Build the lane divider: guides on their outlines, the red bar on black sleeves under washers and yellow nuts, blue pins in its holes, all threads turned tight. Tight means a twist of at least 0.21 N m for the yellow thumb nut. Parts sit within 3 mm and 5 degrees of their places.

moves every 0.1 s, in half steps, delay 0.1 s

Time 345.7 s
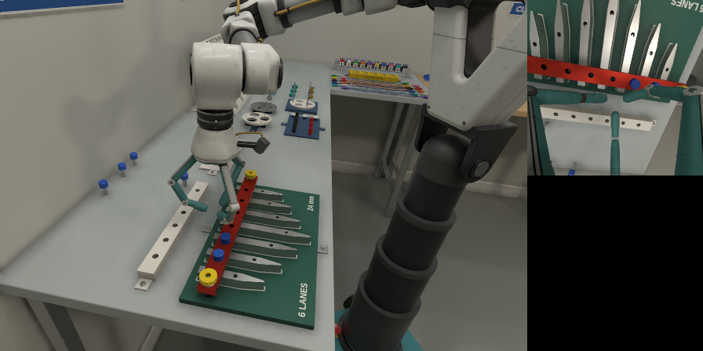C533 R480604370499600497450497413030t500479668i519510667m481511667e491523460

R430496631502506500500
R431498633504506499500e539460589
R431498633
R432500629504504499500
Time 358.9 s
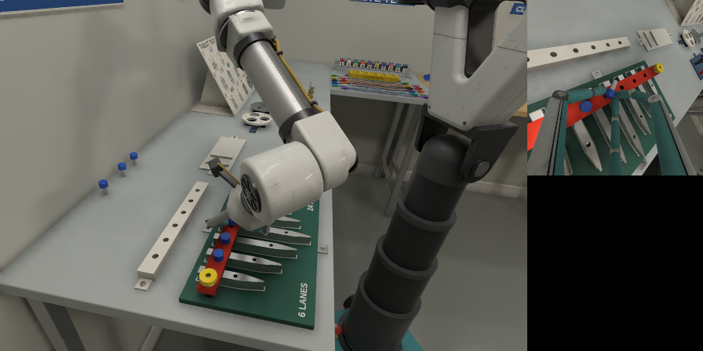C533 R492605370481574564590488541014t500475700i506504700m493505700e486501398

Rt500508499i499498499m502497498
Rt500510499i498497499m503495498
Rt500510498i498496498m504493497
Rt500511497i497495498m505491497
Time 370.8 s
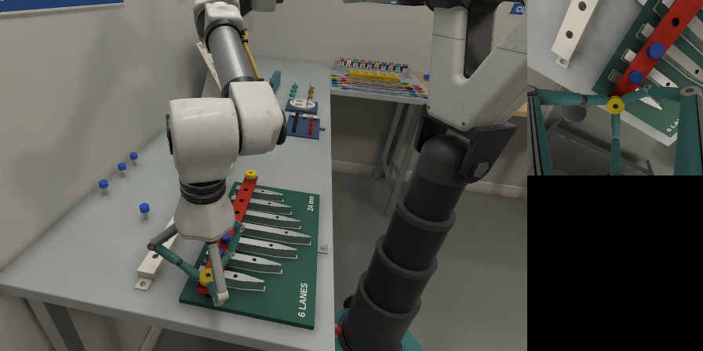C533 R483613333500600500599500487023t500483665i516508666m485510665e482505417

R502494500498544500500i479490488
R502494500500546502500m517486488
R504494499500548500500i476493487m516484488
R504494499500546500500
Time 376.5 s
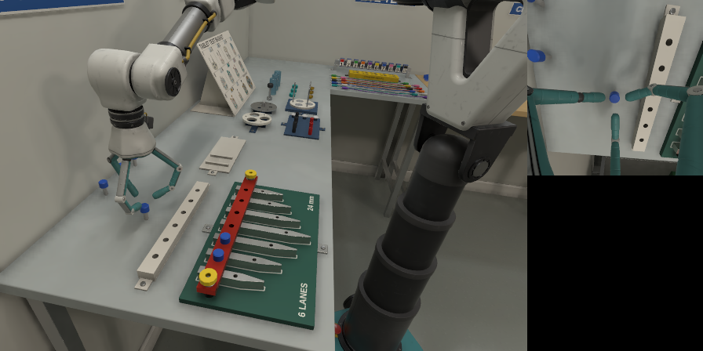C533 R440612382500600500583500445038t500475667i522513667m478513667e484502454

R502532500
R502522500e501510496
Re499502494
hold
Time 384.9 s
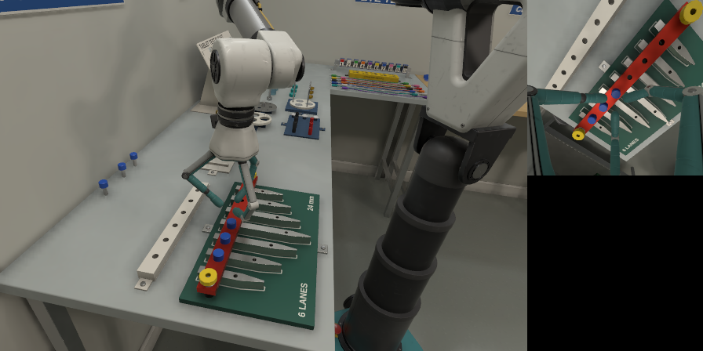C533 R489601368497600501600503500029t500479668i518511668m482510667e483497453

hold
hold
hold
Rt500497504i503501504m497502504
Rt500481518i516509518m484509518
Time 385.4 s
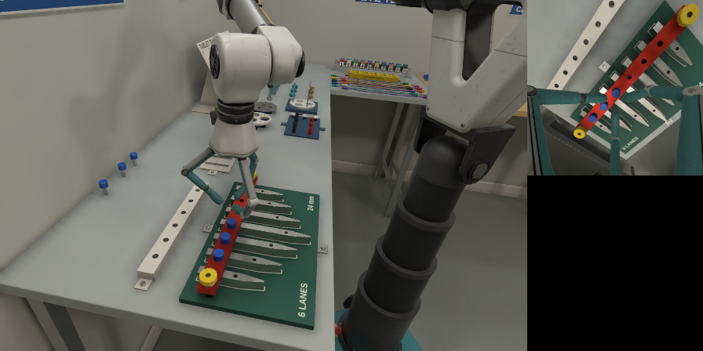C533 R489600368497600501600503500029t500479668i518511668m482510667e483496453

Rt500454530i539522530m461523531
Rt500439525i548528526m452528526
Rt500451511i539523512m460523512
Ri522513502m477513502
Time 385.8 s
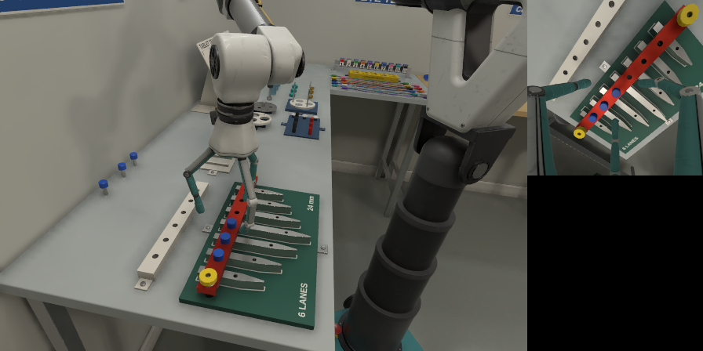C533 R489600368497600501600503500123t500430699i558533698m442533699e483496453

Rt500491499i513507499m487507499
hold
Ri503502499
Rt500504499i495498500m505497500
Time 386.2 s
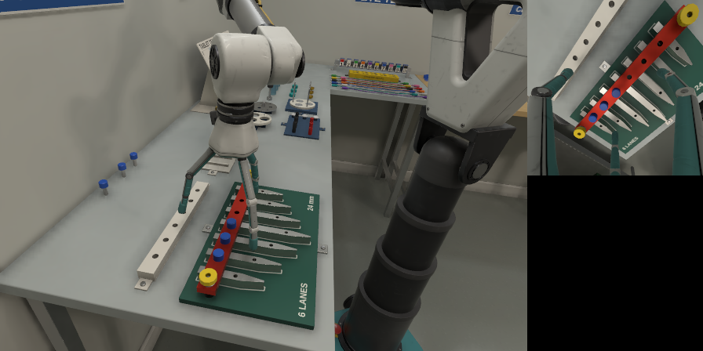C533 R489600368497600501600503500175t500404699i584548700m417548700e483496453

Rt500521505i480489506m519489506
Rt500522506i481489506m519489506
Rt500522504i481489504m520489504
Rt500522503i480489503m520489503
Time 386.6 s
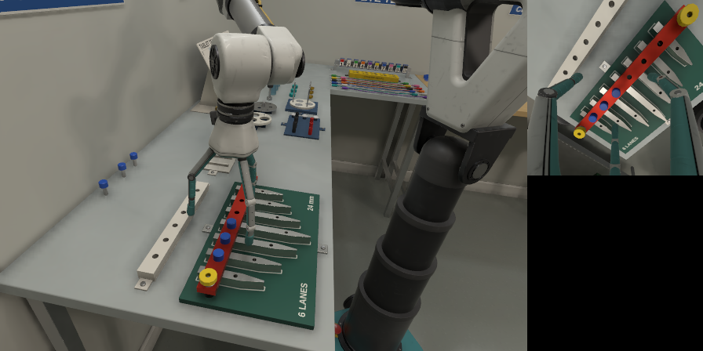C533 R489600368497600501600503500138t500425705i565538705m435538705e483496453

Rt500523502i480489502m520489502
Rt500522501i481489501m519489501
Rt500517499i486491499m514492499
Rt500512498i490494498m510494498
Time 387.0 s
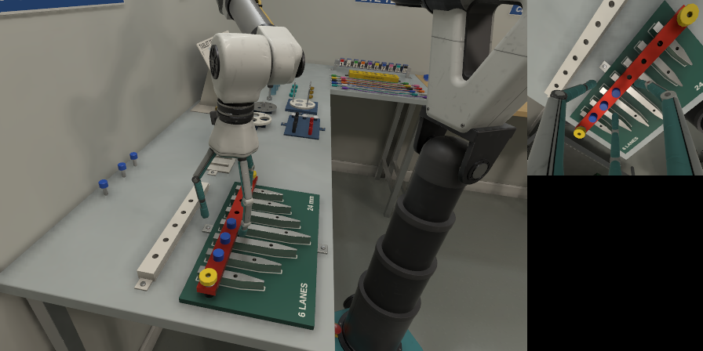C533 R489600368497600501600503500080t500454706i541524707m459524707e483496453

Rt500509498i492495498m508495498
Rt500509497i493496497m507496497
Rt500508497i493496497m507496497
Rt500508497i494496497m506496497
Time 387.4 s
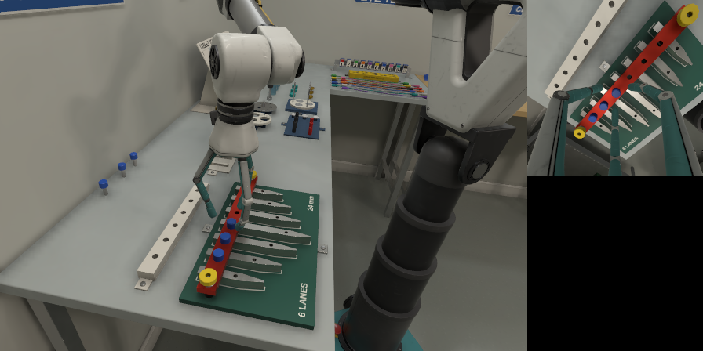C533 R489600368497600501600503500054t500468703i529517704m471517704e483496453

Rt500506497i493496497m506496497
R498490500500502500500t500507498i492496497m508496497
R491476504500504502500
R465466516499514502500e505472523
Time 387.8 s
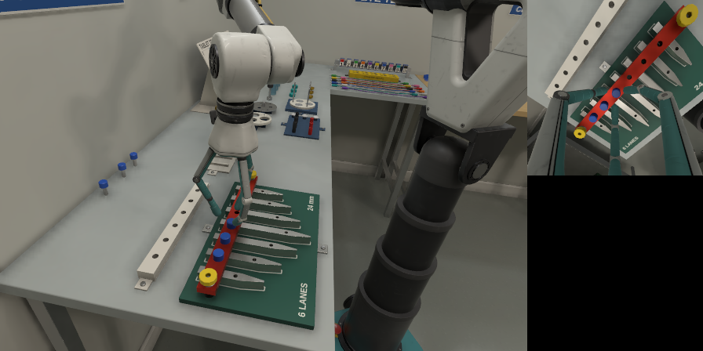C533 R488599368497600501600503499034t500477700i520512700m479512700e483496453

R429464531499528504500m501499500e511472538
R398472547499540504500
R379482555499548506500
R374494558497552507500
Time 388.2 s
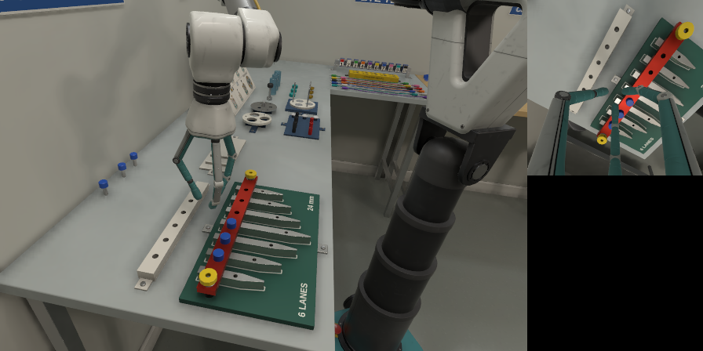C533 R475594374495600501598505482031t500478700i519511699m481511699e485492458

R372498559497554507500
R370498559497556507500e510504524
R370496559498554509500e508498517
R370496559496554509500
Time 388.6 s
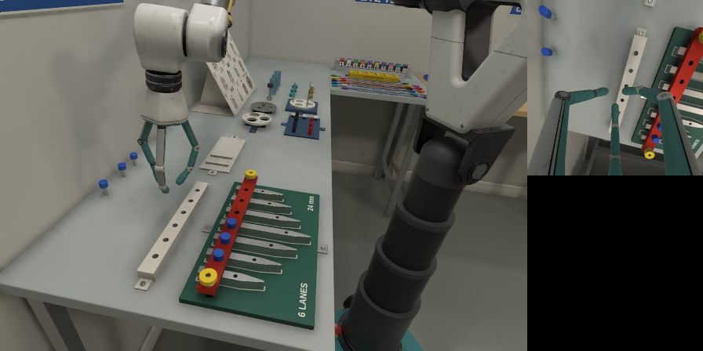C533 R451594385492600502587508451031t500478700i519511699m481511699e487492465

R371496561496554509500
R371500561496554509500
R372502559496554509500
R385514552494550510500
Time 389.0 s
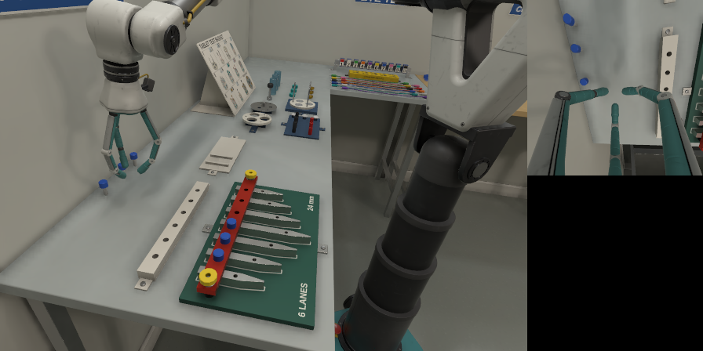C533 R427594396488599502565509425031t500478700i519511699m481511699e487493465

R405530543496542507500e489524470
R434540532497528505500
R463540517499516504500
R485530506
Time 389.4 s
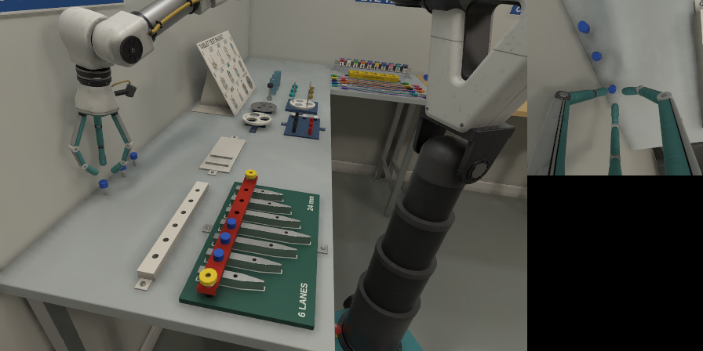C533 R411600403486599503546509412031t500478700i519511699m481511699e486497460

hold
hold
hold
hold
hold
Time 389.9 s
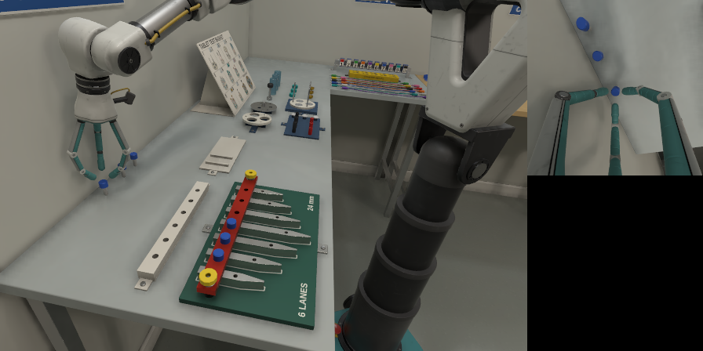C533 R410603403485599503544509411031t500478700i519511699m481511699e485499459

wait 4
R504496499
hold
hold
R502504500
R501514498
R500528498
R500534498
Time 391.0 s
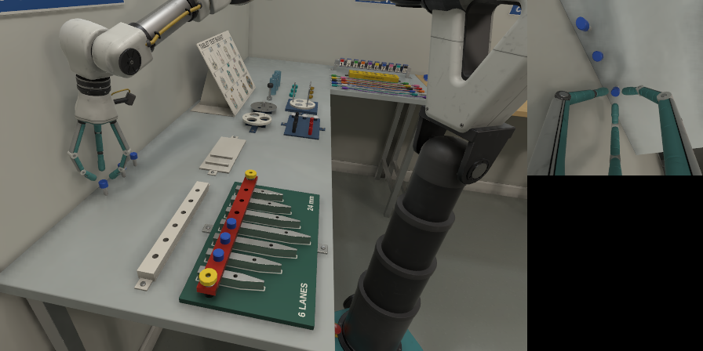C533 R410604403485599503544509411031t500478700i519511699m481511699e485500459

R500530500
R500520500
hold
hold
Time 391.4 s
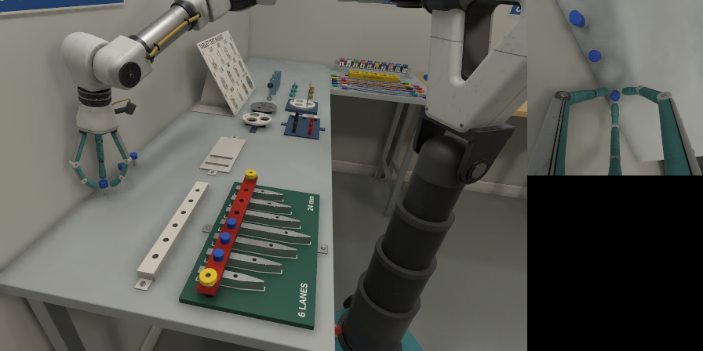C533 R409609403485599503544509411031t500478700i519511699m481511699e485503457

hold
hold
Rt500505500i496497500m504498500
Ri492495500
Rt500505500i496498500m504497500
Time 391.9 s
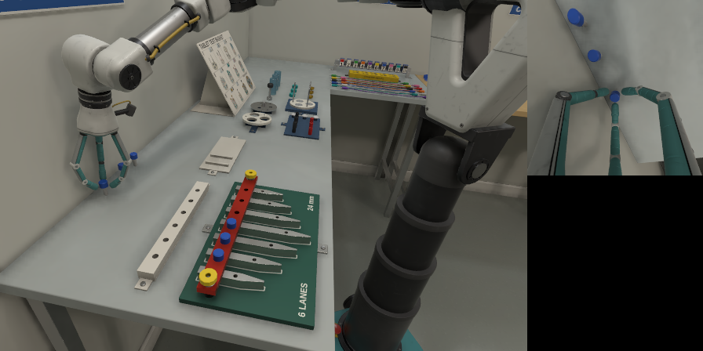C533 R409610403485599503544509411025t500481700i517510699m483510700e485503457

Rt500505500i496498500m504497500
Rt500501500i500499500m501500500
Rt500504498i494496498m506497498
R501498498t500507497i490494496m510494496
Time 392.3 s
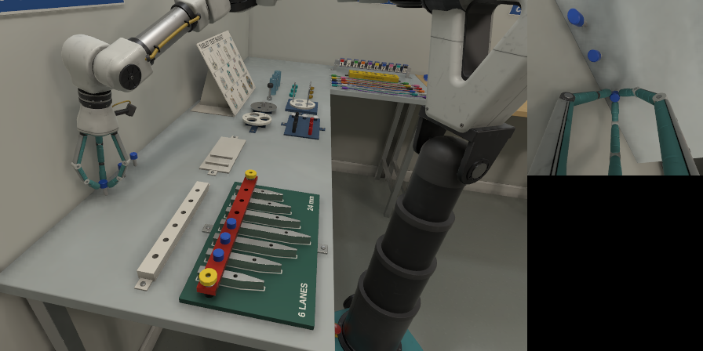C533 R409610403485599503544509411018t500485700i513507700m486508700e485503457

hold
hold
Ri491496497
R504496499
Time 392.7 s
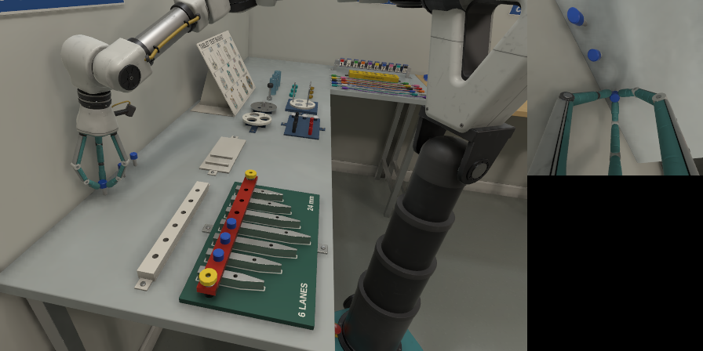C533 R409610403485599503544509411015t500486699i512507699m487508699e485503457

hold
hold
R504480499
R508460498
R523430493500502500500e505462523
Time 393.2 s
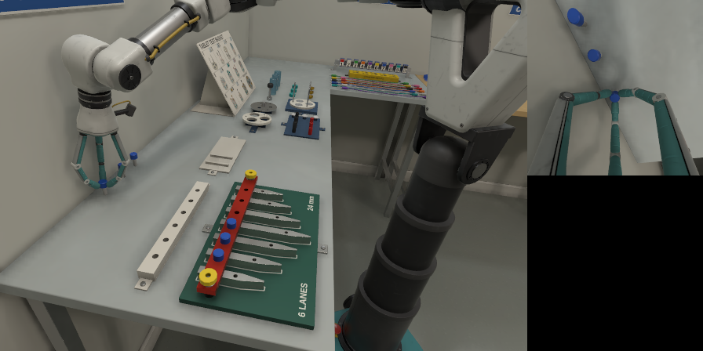C533 R409610403485599503544509411015t500486699i511507699m487508699e485503457

R546412485500504500500e508454533
R577418476500508500500e514454544
R603438468500512500500e516466543
R623466463500514498500e515478538
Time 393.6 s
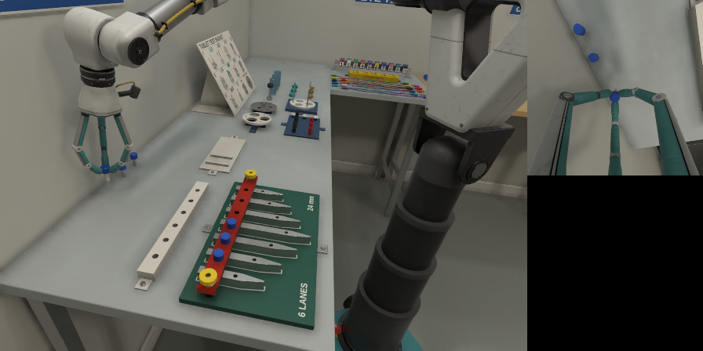C533 R415597401485599503542509410015t500486699i511507699m487508699e487496463

R630482459500516498500t500507498i490495496m510493496
R634494458500516498500i491495497m509493496
R634498458500514498500t500506498
R636498458500514498500
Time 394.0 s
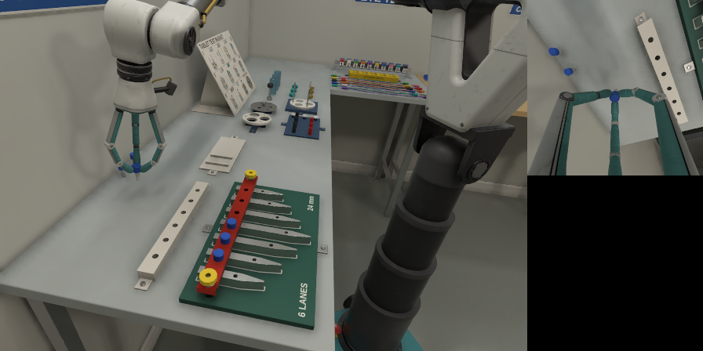C533 R437593395485599504534509406015t500486699i511507699m487507699e489493469

R636498458500514498500m509495497e500504500
R634498458500516500500i492496497
R634498458502516500500
R632500459501516498500
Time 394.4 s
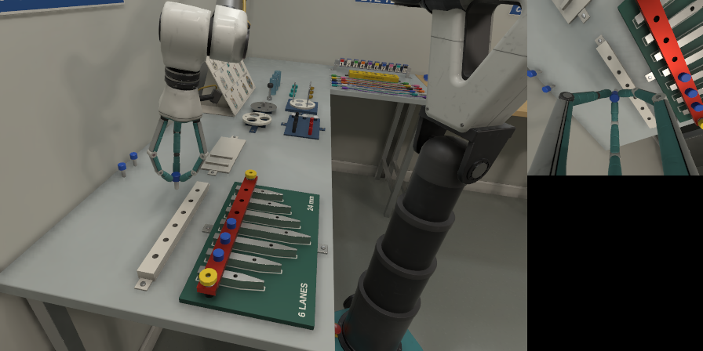C533 R461593388486599505525509404015t500486699i511507699m487507699e489493469

R628502460500514498500
R613510463500512498500e488520468
R596520469500510498500e488522468
R563524479e492520475
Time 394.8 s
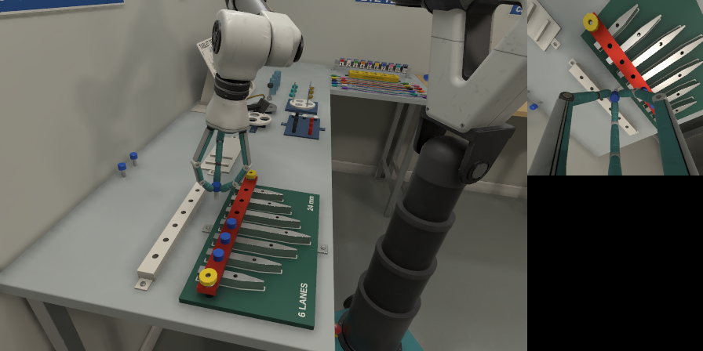C533 R483593381486599507517509402015t500486699i511507699m487507699e487497464

R538526489e497520486
R518516496500502500500
R508508498
hold
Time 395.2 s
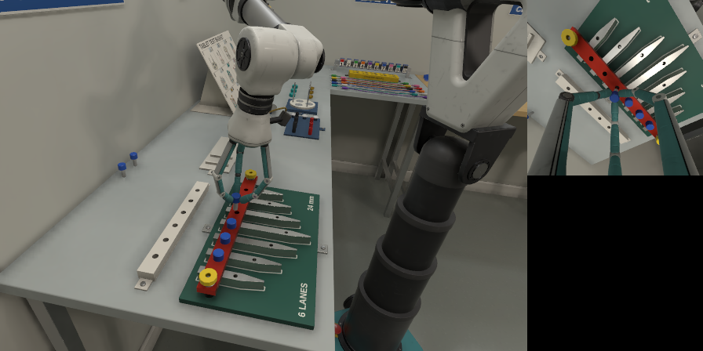C533 R491598379487599507514509401015t500486699i511507699m486507699e486500459

hold
hold
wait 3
Ri492495497
R502500500
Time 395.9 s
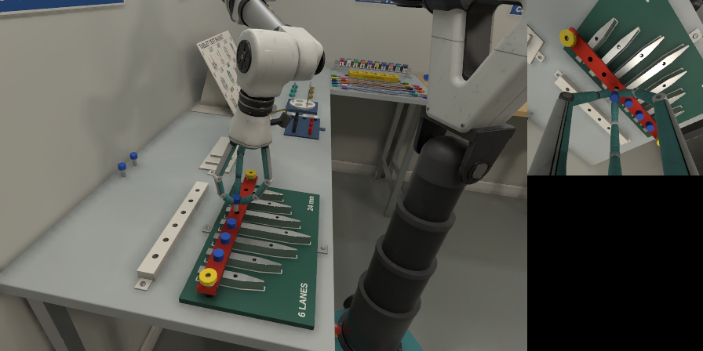C533 R491598379487599507513509401015t500486699i511507699m486507699e486500459

hold
hold
R501498498
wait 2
Rt500505499i493495497m508495497
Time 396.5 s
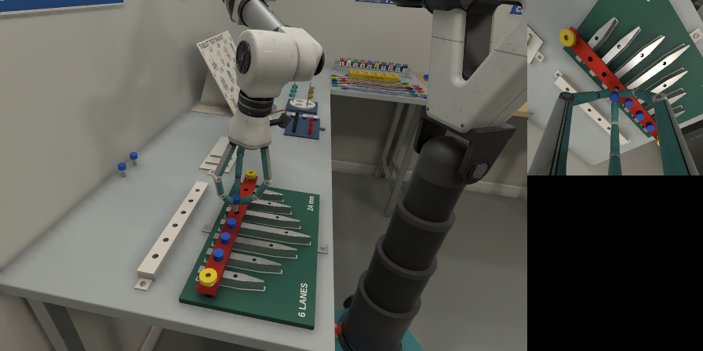C533 R491598379487599507513509401015t500486699i511507699m487507699e486500459

R502500501497500497500t500504499i494496498m507496497
R503504503492500494500i495497498
R503508503492500494500t500504499i496497498m506497498
R503510503m505497498
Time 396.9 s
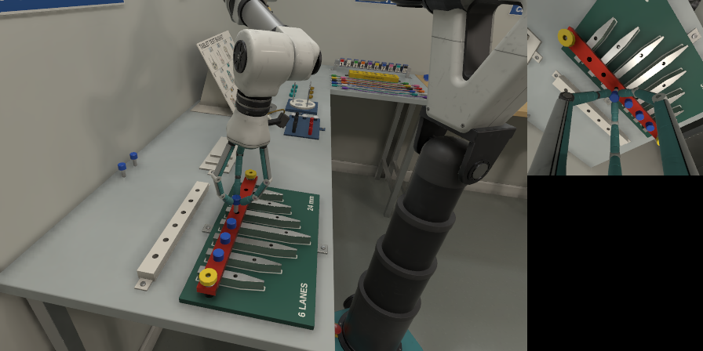C533 R491599379489599505514506401016t500485699i512506699m487507699e486500461

R504510499i496498499
R503512497t500503499
R503512497m504497499
R502512500
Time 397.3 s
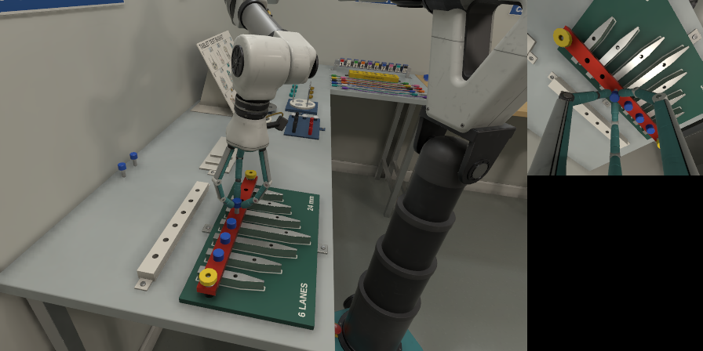C533 R492601379491599504514505401016t500485699i512507699m487507699e487502463

R502512500
R502512500
R501512498
R501510498
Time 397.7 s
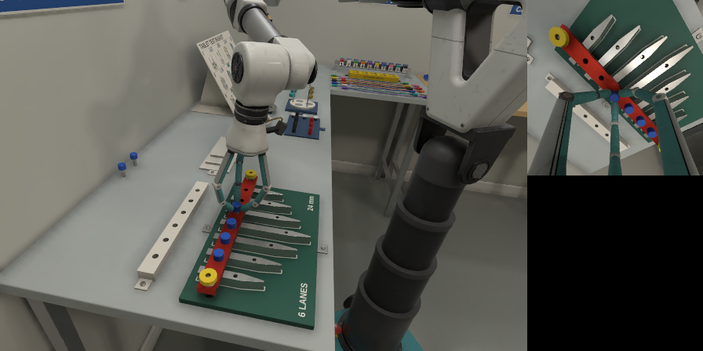C533 R492604379491599504514505401016t500485699i512507699m486507699e487503463

hold
R504502499
hold
hold
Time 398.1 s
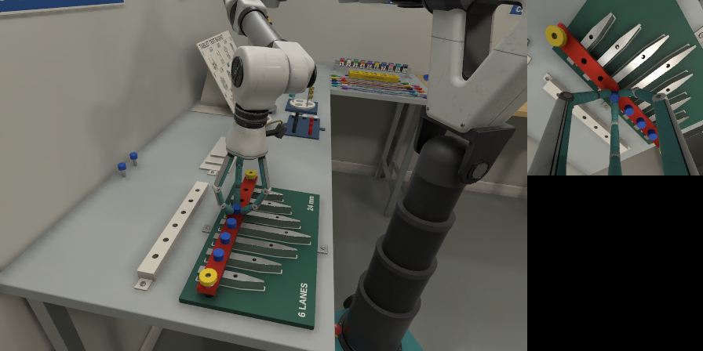C533 R492605379490599504514505401016t500485699i512507699m486507699e487504462

hold
hold
Rt500502500i498499499m503498499
Rt500501500i499500500m501500500
Rt500499500i501500500m499500500
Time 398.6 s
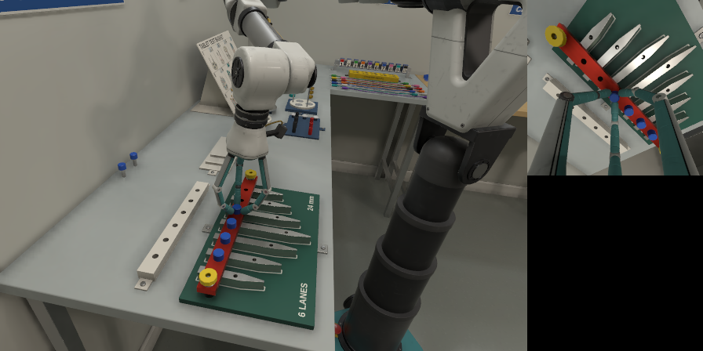C533 R492605379490599504514505401017t500485699i512507699m486507699e487505462

Rt500498500i501501500m498501500
Rt500497500i502501500m498501500
Rt500497500i503502500m498501500
Rt500497500i505503500m498502500
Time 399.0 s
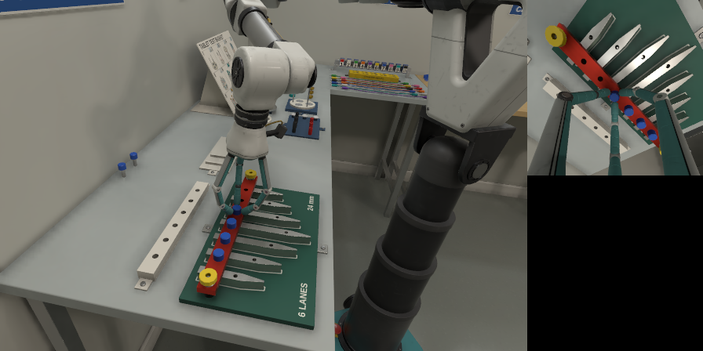C533 R492605379490599504514505401022t500482699i514508699m484509699e487505462

Rm498502500
Rt500498500
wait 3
R501492498
R501480498
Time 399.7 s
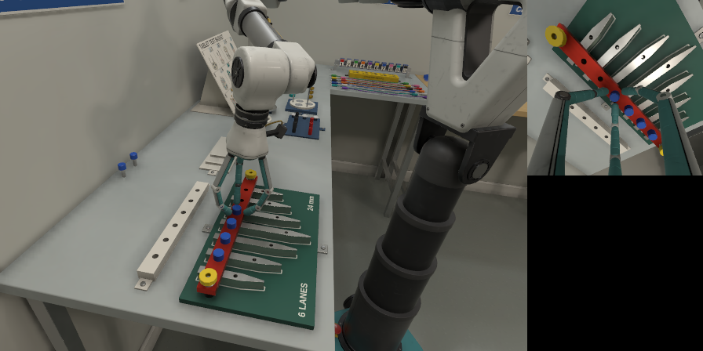C533 R492605379490599504514505401029t500479699i518511699m482511699e487505462

R501468498
R502460500
R502464500
R504476499
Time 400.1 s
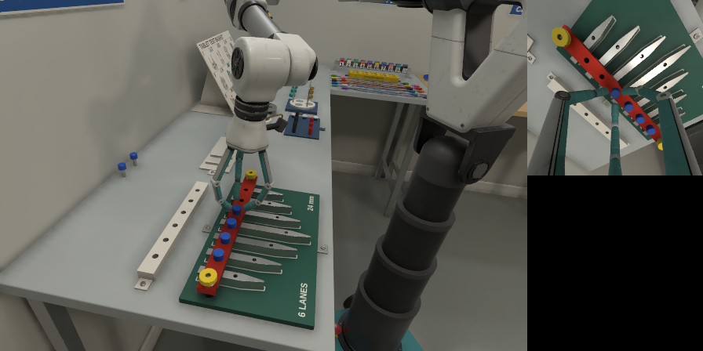C533 R491601379490599503514505401029t500479699i518511699m482511699e487502463

hold
hold
hold
R489492507
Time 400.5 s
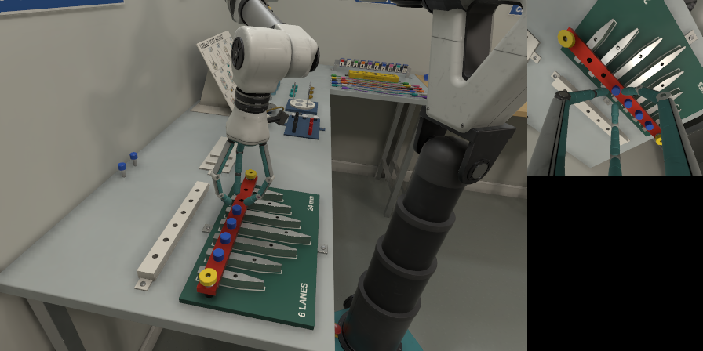C533 R492598379490599504514505401029t500479699i518511699m482511699e487501463

R469484517
R437484537500498500500e519476545
R410486554500496502500e526476560
R388492567e529476561
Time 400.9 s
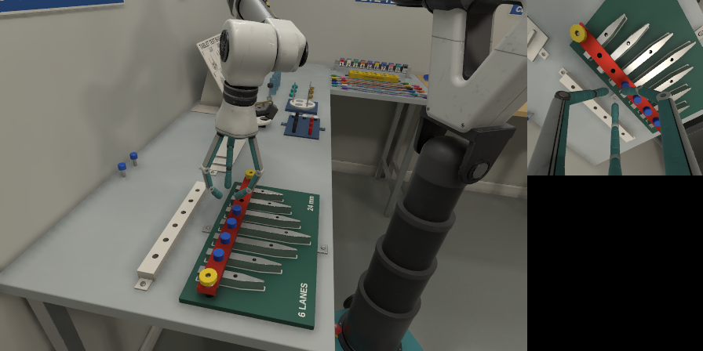C533 R484596383490599504514505401029t500479699i518511699m482511699e488499467

R379496571501496504500
R375498572501496504500
R375496572501496504500
R375496572501496504500
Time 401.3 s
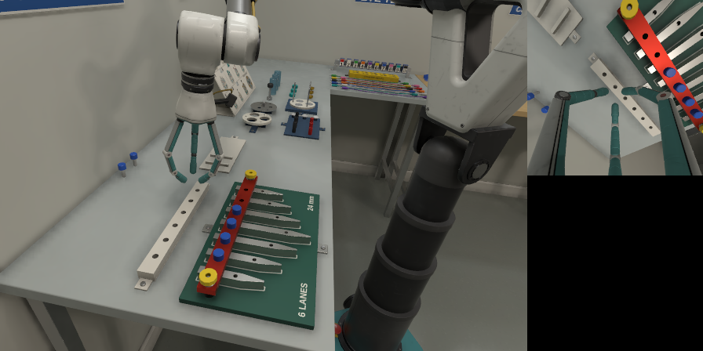C533 R462596396489599504517505402029t500479699i518511699m482511699e493495476

R376496574501496504500e513492522
R376498574501496506500e507494511
R375498572501496506500e503494503
R377498572501496506500
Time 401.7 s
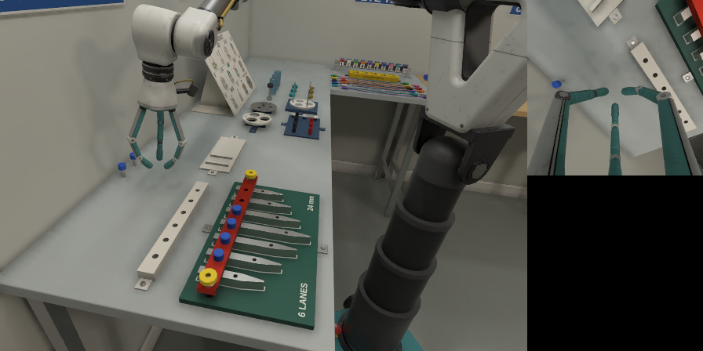C533 R440596409487599503519506402029t500479699i518511699m482511699e495494480

R381502571501496504500
R395514562501496504500
R415524551501496504500
R446532533
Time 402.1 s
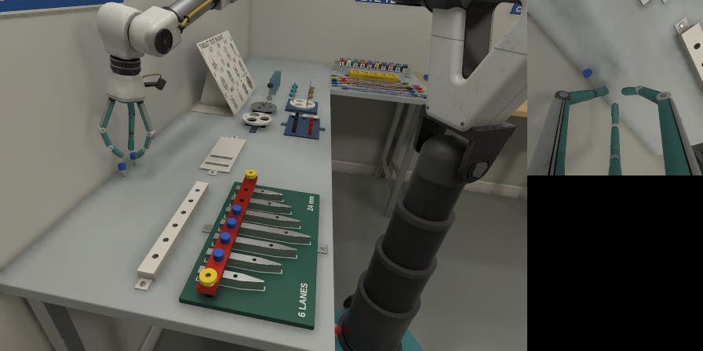C533 R419598421486599503522506403029t500479699i518511699m482511699e494495478

R471530517
R491520504
hold
hold
